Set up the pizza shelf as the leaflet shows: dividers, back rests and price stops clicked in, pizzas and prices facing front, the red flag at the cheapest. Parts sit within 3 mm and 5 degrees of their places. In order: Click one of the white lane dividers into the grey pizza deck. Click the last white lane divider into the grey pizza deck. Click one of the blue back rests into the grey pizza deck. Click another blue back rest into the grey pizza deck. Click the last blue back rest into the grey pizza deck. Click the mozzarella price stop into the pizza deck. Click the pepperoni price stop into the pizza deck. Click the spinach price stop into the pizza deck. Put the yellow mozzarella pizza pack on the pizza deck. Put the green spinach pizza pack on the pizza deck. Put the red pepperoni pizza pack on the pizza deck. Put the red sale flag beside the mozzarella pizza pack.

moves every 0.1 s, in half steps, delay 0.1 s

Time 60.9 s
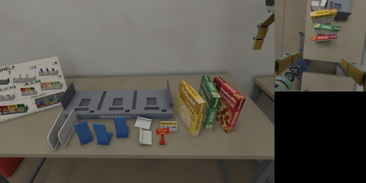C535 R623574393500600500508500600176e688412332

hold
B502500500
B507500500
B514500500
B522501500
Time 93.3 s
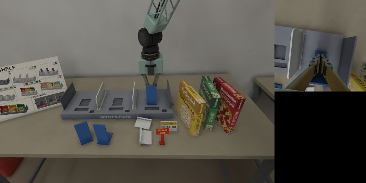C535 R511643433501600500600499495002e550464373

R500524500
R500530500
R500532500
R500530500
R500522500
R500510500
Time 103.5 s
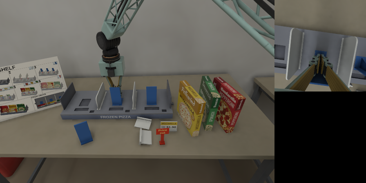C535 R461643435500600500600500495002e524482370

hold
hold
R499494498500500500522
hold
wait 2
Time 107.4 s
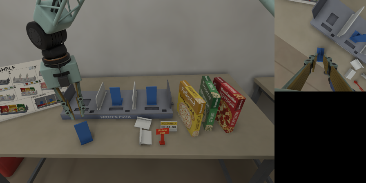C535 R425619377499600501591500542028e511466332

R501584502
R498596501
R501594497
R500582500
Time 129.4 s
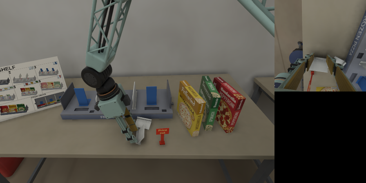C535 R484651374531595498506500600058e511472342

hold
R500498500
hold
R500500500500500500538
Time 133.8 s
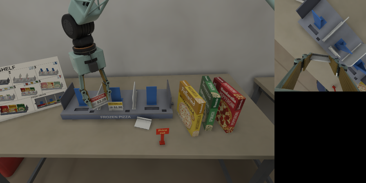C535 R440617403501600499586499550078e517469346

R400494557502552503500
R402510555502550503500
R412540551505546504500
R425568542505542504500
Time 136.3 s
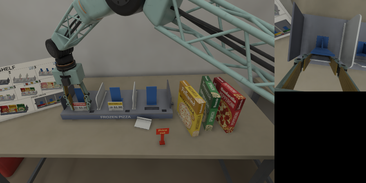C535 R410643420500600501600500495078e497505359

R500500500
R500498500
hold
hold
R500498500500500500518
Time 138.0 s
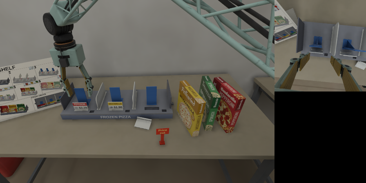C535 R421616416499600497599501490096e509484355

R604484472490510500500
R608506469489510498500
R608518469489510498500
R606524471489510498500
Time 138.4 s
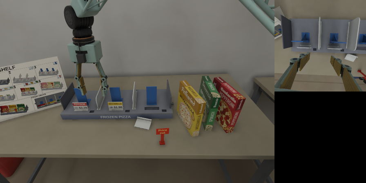C535 R440615411497600492599502484096e520471353

R605524469489508498500
R606526471489508498500
R606526471489510498500
R606526471489510498500
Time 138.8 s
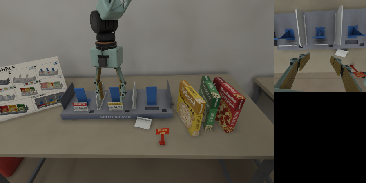C535 R465621403495599485597502476096e534460354

R604526472489508498500
R603530470489508498500
R602534471492508498500
R589548475492508498500
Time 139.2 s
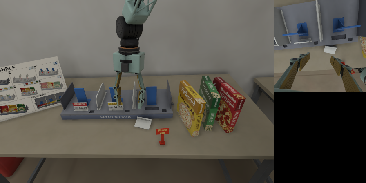C535 R484626398492598480595501470096e542456356

R565564482
R539568490
R515552494498500497500
R504530499
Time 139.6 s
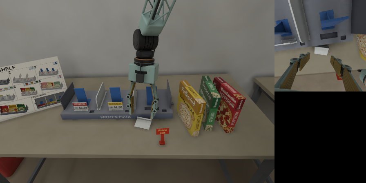C535 R497639394491597477594501467096e545459363

hold
hold
hold
hold
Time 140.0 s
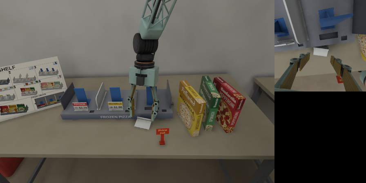C535 R497641394492597477594500467096e545460364

R500510500502500499460
R500520500502500499460
R500530500500500500460
R501530502500500500500
R500530500500500500468
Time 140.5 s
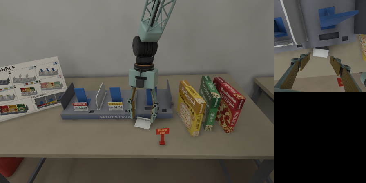C535 R497645395493597477594499467079e542463366

R500526500
R500520500
R502514499
R504508488
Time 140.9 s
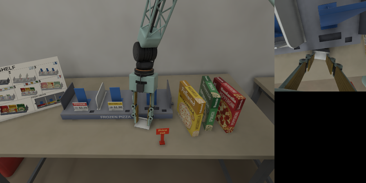C535 R497650395493597477594499467054e541466368

R506506477
R509506464
R510506459
R513506452500500500500
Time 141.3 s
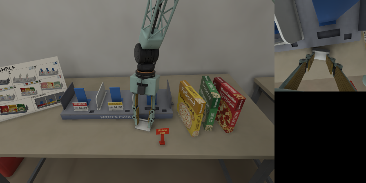C535 R498650391492597478594500467054e541464366

R510506452
R509506457
R507504468
R505496479
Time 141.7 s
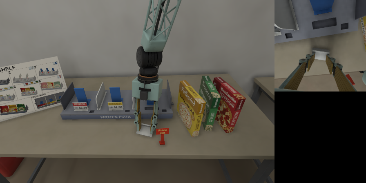C535 R500650381492598479594500467054e540461361

R502486492497500499500
R502470503496500501500
R505460514494500502500
R510466529491500501500
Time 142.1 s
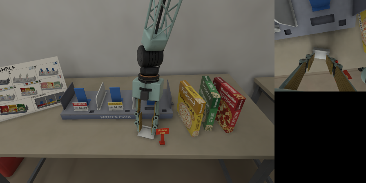C535 R501647379492597478594500467054e542459360

R513478540489500502500
R513490537
R510494525494500502500
R502496511
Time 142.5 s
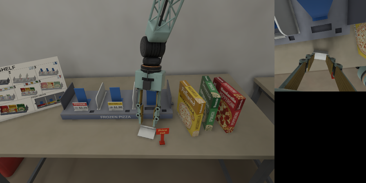C535 R504642387491596472594500467054e548459364

R501500504500500500500
hold
hold
R501514502
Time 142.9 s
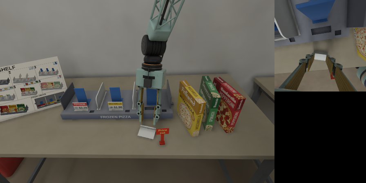C535 R504641388490595472594500467054e548459365

R503524501
R503532501
R502528499
R500522500
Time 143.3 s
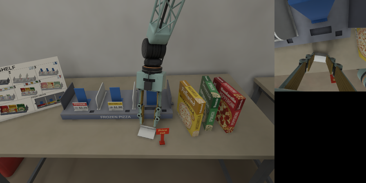C535 R504646388490595471594500467054e547461367

R501516502
R502510506
R502510511
R505510514
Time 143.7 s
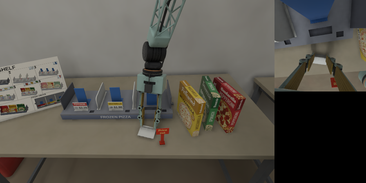C535 R504648389490595472594500467054e546463369

R506510515
R506510515
R505512514
R505516514
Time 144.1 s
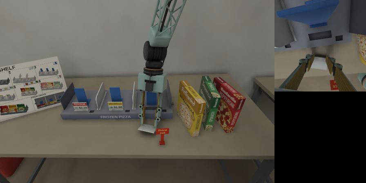C535 R506649392490595471594500467054e547465372

R505516514
R504508509
hold
R500500500
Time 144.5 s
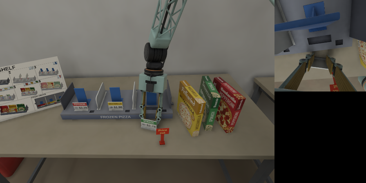C535 R507652395490595471594500467054e547467374

hold
R500500500500500500540
R500500500500500500540
R500500500500500500540
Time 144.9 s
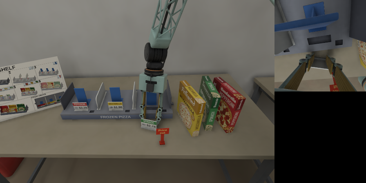C535 R506652395490595472594500467054e547467374

R500500500500500500538
hold
hold
hold
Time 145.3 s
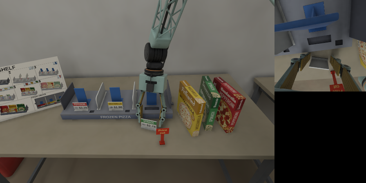C535 R506652395490595472594500467096e547467374

R497498495506500498500
R495496489512500496500
R493494483526500492500
R492496481534500489500
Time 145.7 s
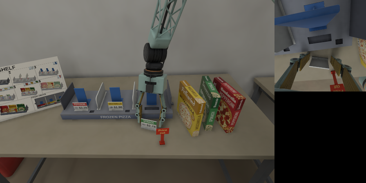C535 R506651393492597477594500467096e545463368

R491496477533500487500
R491498484526500489500
R494498487517498493500
R496500491511498498500
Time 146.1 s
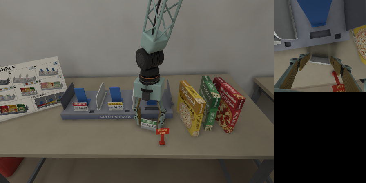C535 R504651389499600498594500467096e538458356

R498500497
R499500498502500499500
hold
hold
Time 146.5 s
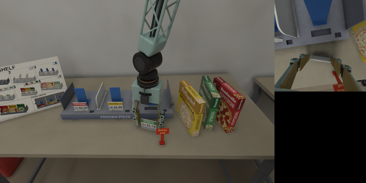C535 R504651388500600501594501467096e537458354

hold
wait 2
R503500501
hold
hold
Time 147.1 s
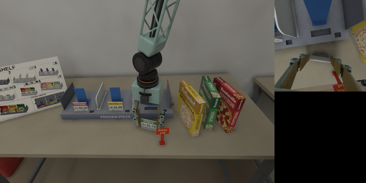C535 R504651388500600501595501467096e538458354

hold
R500500500500500500460
R500500500500500500460
R500500500500500500460
R500500500500500500460
R500500500500500500460
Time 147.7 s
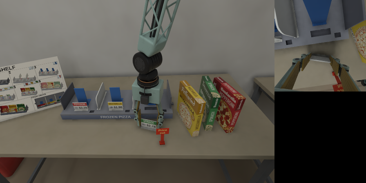C535 R504651388500600501594501467079e538458354

R500500500500500500490
R500494500500500500490
R500484500500500500490
R502466506500496500500
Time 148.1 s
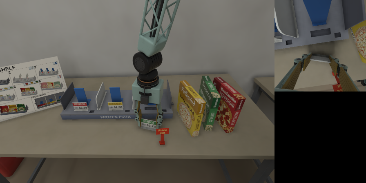C535 R504650389500600501594501467078e538458354

R504448517499492498500
R508438536499486498500
R513440561499478498500
R517454578500476500500
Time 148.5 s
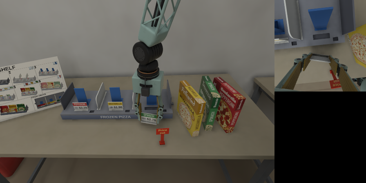C535 R505639394500600501597500475078e546451352

R518468590500476500500
R516484584502478499500
R514504566502484499500
R510518542504490499500
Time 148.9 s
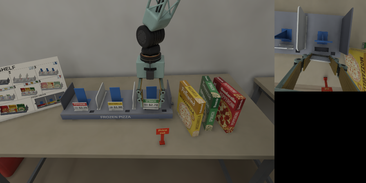C535 R509633409500600499600500491078e551451357

R505526521
R500520507
R500510500
hold
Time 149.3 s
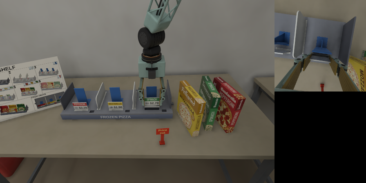C535 R510637415500600501600500495078e550455362

hold
hold
R498510501498498501500
R498518501
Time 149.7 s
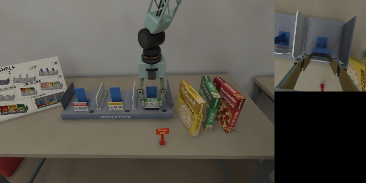C535 R510638415500600501600500496078e550455362

R500524500
R500524500
R500526500
R500526500
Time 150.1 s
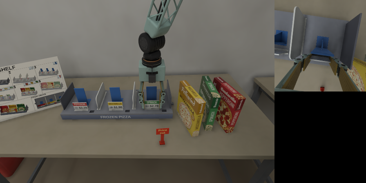C535 R510643415499600500600501496078e549458365

R500526500
R500532500
R500534500
R500532500
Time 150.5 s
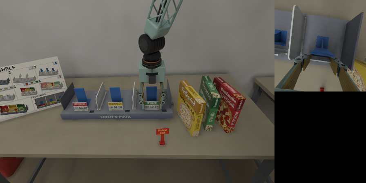C535 R510643415500600501600501496078e548459365

R500524500
R500512500
R500504500
R500498500
hold
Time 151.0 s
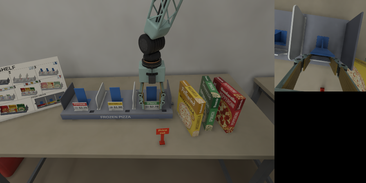C535 R510643415500600501600501496078e549458365

hold
R500498500500500500518
hold
hold
hold
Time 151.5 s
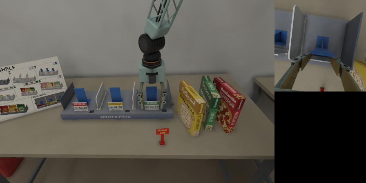C535 R510642415499600501600501496096e549458365

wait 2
R500492500
R500478500
R500454500
R500426500
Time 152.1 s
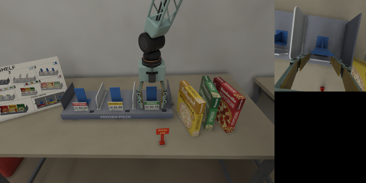C535 R510639415499600501600501496096e551455362

R500404500500496500500
R500390500500492500500
R503388498499490498500
R513388494499490498500
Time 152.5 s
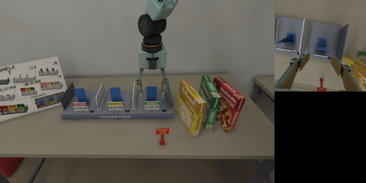C535 R510619415499600502600501500096e559444351

R530396487497488499500
R550406478497488499500
R572428467498488497500
R590456458498488497500
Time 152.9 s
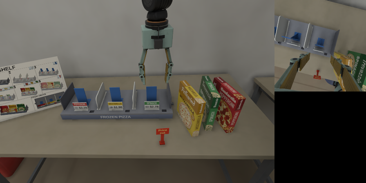C535 R518597412498600501600501508096e572432338

R600484455499488498500
R605502452498488497500
R601512452498490497500
R594520457498492497500
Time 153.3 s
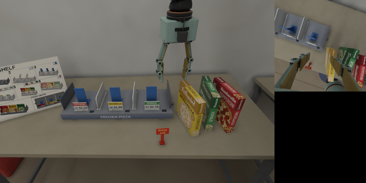C535 R539594402498600502599502517096e585425329

R580516464497494495500
R555510474
R530508487
hold
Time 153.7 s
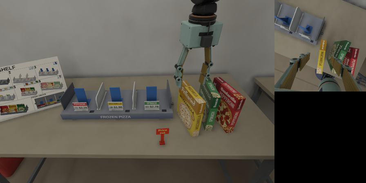C535 R553597395498600501598501520096e591423326

R502502499
hold
hold
R498510501500500500460
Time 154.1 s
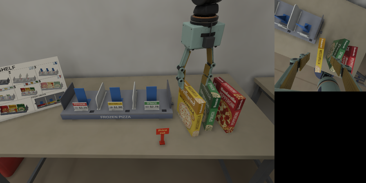C535 R554597395500600500598500520096e590423326

R498520501
R498540501
R499552498501500497500
R499556498
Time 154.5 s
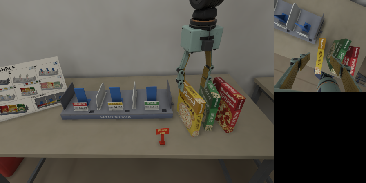C535 R554603395500600500598500520080e587426332

R499548498
R501536502501500502500
R500524500
R502510499
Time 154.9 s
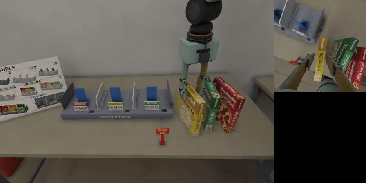C535 R553613395501600500598499520056e583429338

hold
hold
hold
R500500500500500500474
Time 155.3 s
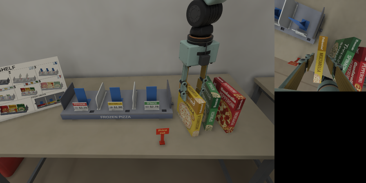C535 R553613395501600500598499520056e583429338

hold
hold
hold
hold
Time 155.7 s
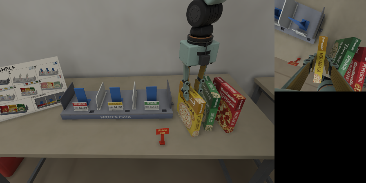C535 R553613395501600500598499520031e583429338

hold
R500494500
R500482500
R500456500
R500428500
